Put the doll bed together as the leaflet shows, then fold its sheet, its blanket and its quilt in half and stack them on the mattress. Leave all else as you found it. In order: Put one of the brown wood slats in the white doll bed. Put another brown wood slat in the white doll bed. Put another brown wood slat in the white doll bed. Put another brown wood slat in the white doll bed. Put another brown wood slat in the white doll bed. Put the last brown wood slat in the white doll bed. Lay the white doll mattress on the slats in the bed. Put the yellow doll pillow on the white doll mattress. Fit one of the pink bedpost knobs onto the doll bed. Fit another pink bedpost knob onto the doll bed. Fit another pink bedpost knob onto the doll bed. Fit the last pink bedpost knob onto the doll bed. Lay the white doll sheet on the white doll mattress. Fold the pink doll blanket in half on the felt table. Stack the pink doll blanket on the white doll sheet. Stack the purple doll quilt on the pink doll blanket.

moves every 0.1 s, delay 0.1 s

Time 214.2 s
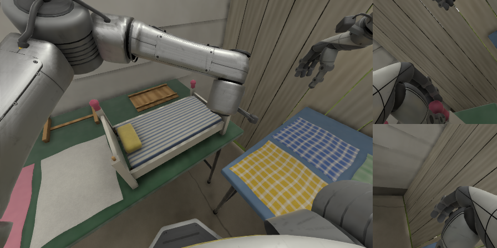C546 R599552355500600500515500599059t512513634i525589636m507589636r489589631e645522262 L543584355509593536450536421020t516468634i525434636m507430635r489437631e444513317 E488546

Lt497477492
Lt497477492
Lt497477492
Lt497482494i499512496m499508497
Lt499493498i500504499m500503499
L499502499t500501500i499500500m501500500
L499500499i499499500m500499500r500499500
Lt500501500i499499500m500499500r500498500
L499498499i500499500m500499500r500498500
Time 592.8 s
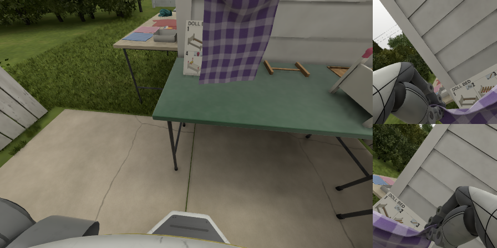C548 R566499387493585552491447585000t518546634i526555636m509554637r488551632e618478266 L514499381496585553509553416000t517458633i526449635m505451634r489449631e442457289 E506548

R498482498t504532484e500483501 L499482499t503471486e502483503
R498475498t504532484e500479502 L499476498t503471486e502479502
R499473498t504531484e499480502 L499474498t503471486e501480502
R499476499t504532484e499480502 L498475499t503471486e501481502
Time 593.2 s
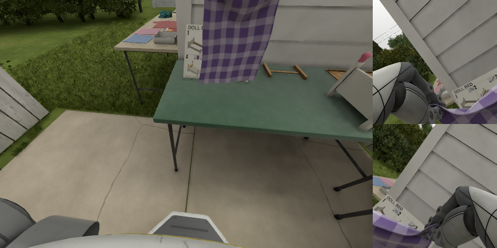C548 R566498387493585552491447585000t518546634i526555636m509554637r488551632e619478266 L514498381496585553509553416000t517458633i526449635m505451634r489449631e442457289 E506548

R498479499t504532484e500481502 L498479499t503471486e501481503
R498479499t504532484e500481502 L499479499t503471486e502481503
R499479499t504531484e500480502 L499480499t503471486e502481503
R499484499t504531483e500480501 L498484498t503471486e502481503
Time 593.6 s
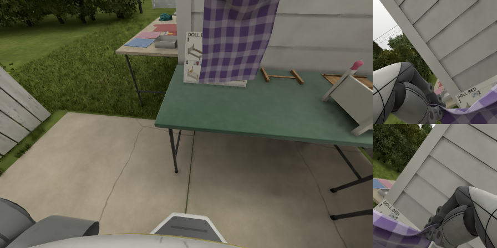C548 R566497387493585552491447585000t518546634i526555636m509554637r488551632e618478266 L514497381496585553509553416000t517458633i526449635m505451634r489449631e442457289 E506548

R498492499t504531483e500488502 L498492498t503471486e502489503
Rt504531484e500497502 Lt503471486
Rt504532484 L499500500t503471486
R499498499t504532484 Lt503471486
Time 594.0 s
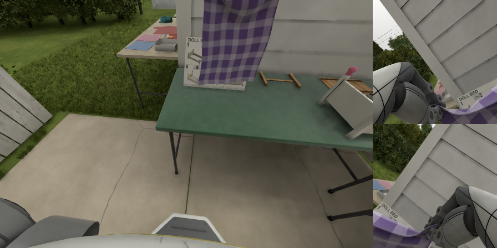C548 R566499387493585552491447585000t518545634i526555636m509554637r488551632e619478267 L514499381496585553509553416000t517458633i526449635m505451634r489449631e442457289 E506548

Rt504532484 Lt503471486
Rt504532484 Lt503471486
Rt504532484 Lt503471486
Rt504532484 Lt503471486
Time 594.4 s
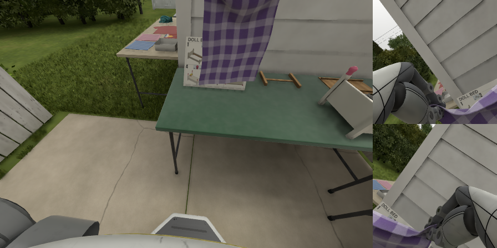C548 R566499387493585552491447585000t518546634i526555636m509554637r488551632e618478266 L514499381496585553509553416000t517458633i526449635m505451634r489449631e442457289 E506548

Rt504531484 Lt503471486
Rt504531483 Lt503471486
Rt504531484 Lt503471486
Rt504531484 Lt503471486 B501497499
Rt504532484 Lt503471486 B502491498
Rt504532484 Lt503471486 B503485498
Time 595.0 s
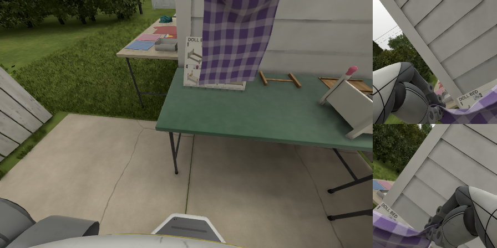C548 R566499387493585552491447585000t518546634i526555636m509554637r488551632e619478266 L514499381496585553509553416000t517458633i526449635m505451634r489449631e443457289 E506548

R503500499t504531484 Lt503471486 B504480497
Rt504532484 Lt503471486 B505474495
Rt504532484 Lt503471486 B505469494
Rt504532484 Lt503471486 B506464493
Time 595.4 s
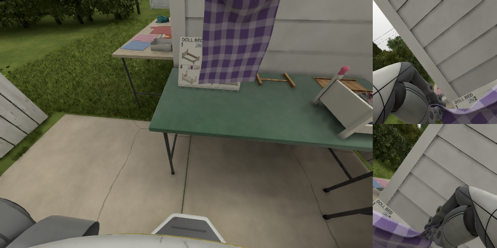C548 R566499387493585552491447585000t518546634i526555636m509554637r488551632e619478266 L514499381496585553509553416000t517458633i526449635m505451634r489449631e443457289 E506548

Rt504532484 Lt503471486 B508459492
Rt504531483 Lt503471486 B509454492
Rt504531483 Lt503471486 B510449491
Rt504532484 Lt503471486 B510446490
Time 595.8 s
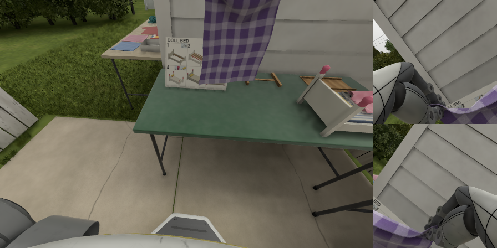C548 R566499387493585552491447585000t518546634i526555636m509554637r488551632e619478266 L514499381496585553509553416000t517458633i526449635m505451634r489449631e443457289 E506548

Rt504532484 Lt503471486 B511443489
Rt504532484 Lt503471486 B511439489
Rt504532484 Lt503471486 B511436488
Rt504532484 Lt503471486 B512435488
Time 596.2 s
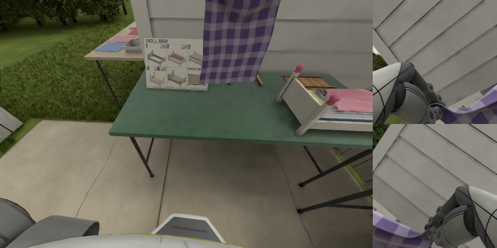C548 R566499387493585552491447585000t518546634i526555636m509554637r488551632e619478266 L514499381496585553509553416000t517458633i526449635m505451634r489449631e443457289 E506548

Rt504532484 Lt503471486 B513433488
Rt504531483 Lt503471486 B513431487
Rt504531483 Lt503471486 B513430487
Rt504531484 Lt503471486 B513430487
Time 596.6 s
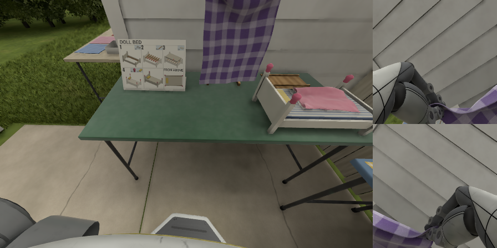C548 R566499387493585552491447585000t518546634i526555636m509554637r488551632e619478266 L514499381496585553509553416000t517458633i526449635m505451634r489449631e443457289 E506548

Rt504532484 Lt503471486 B512431487
Rt504532484 Lt503471486 B512431487
Rt504532484 Lt503471486 B513432488
Rt504532484 Lt503471486 B513434488
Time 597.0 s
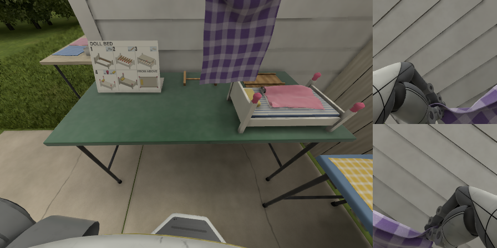C548 R566499387493585552491447585000t518545634i526555636m509554637r488551632e619478266 L514499381496585553509553416000t517458633i526449635m505451634r489449631e442457289 E506548

Rt504532483 Lt503471486 B512436488
Rt504532483 Lt503471486 B511439489
Rt504532483 Lt503471486 B510442489
Rt504532483 Lt503471486 B510445490
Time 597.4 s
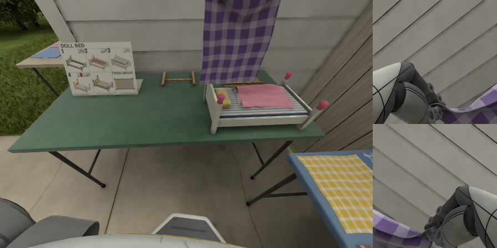C548 R566499387493585552491447585000t518546634i526555636m509553636r488551632e618478266 L514499381496585553509553416000t517458633i526449635m505451634r489449631e442457289 E506548

Rt504531483 Lt503471486 B510448490
Rt504531483 Lt503471486 B509453491
Rt504531483 Lt503471486 B508458492
R497498498501500500500t504532484 Lt503471486 B507462493
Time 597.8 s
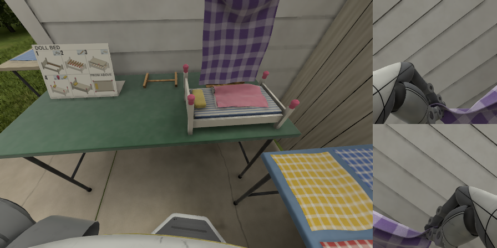C548 R566499387493585552491447585000t518545633i526555636m508553636r488551632e618478266 L514499381496585553509553416000t517458633i526450635m505451634r489449631e442457289 E506548

Rt504532484 Lt503471486 B506467494
Rt504532484 Lt503471486 B505473495
Rt504532484 Lt503471486 B504478496
Rt504532483 Lt503471486 B503484497
